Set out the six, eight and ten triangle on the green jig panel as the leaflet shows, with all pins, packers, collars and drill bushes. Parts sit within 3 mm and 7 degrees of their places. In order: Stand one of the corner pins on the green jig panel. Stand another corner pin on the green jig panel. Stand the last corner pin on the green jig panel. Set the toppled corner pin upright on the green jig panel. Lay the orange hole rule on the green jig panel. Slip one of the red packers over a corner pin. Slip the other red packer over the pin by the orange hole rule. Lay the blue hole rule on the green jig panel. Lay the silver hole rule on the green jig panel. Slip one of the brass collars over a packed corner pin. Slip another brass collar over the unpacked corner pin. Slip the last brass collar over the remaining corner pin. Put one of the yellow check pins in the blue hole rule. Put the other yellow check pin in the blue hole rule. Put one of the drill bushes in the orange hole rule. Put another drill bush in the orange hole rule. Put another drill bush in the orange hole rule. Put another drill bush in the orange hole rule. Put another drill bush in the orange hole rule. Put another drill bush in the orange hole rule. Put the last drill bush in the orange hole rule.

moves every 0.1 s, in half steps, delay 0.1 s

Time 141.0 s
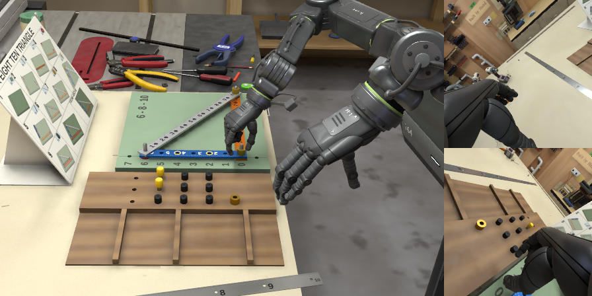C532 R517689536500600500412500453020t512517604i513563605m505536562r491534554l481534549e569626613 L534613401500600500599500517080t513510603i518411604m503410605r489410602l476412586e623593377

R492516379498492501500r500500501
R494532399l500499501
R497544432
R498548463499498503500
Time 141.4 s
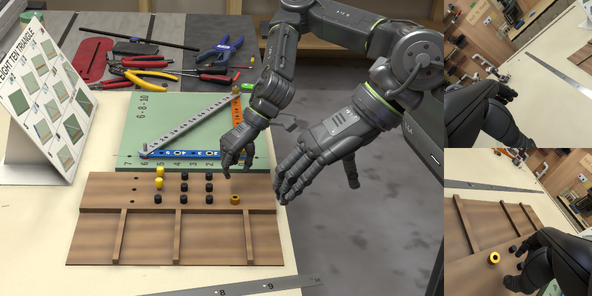C532 R515691515501600500414501449020t512517604i513563605m505536562r491534555l482533550e552624598 L535613401500600500599500517080t513510603i518411604m503410605r489410602l476412586e624593376

R500536487
hold
R503506501
R503500501500500500500
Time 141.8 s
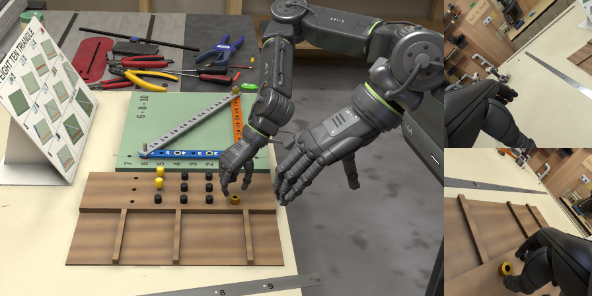C532 R515697510500600500414500448020t512517604i513563605m505536562r491534555l482533550e548628593 L535613401500600500599500517080t513510603i518411604m503410605r489410602l476412586e624593376

hold
hold
hold
R501512502
R501524502
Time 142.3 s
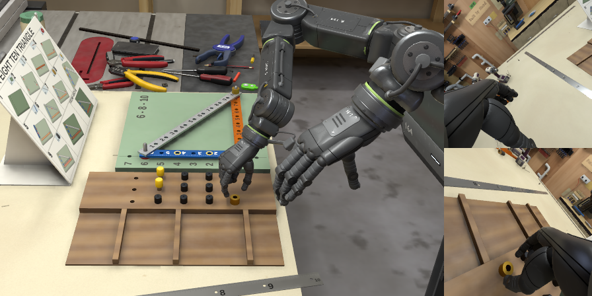C532 R515697510500600500414500448020t512517604i513563605m505536562r491534555l482533550e548628593 L535613401500600500599500517080t513510603i518411604m503410605r489410602l476412586e624593376

R503530501
R503528501t500502500i500497500
Rt500504500i500495500
Rt500504500i500495500
